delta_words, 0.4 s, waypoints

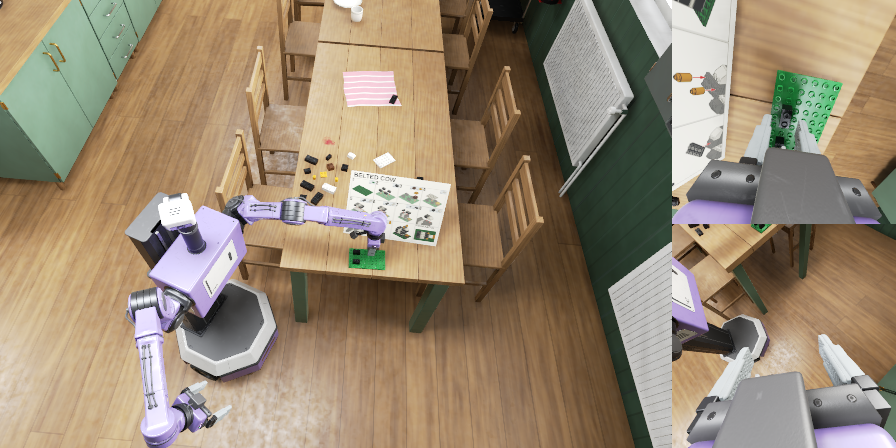R -300 1348 268, 41 77 49, 77 0 -64, 94. L 217 1631 941, 0 100 0, -5 0 -100, 35. Base. Camera 2431, 3 84 55, 100 -4 0

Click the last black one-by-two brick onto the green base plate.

R left 1 L left 142 up 61 away 86 ccw 13 B500500500
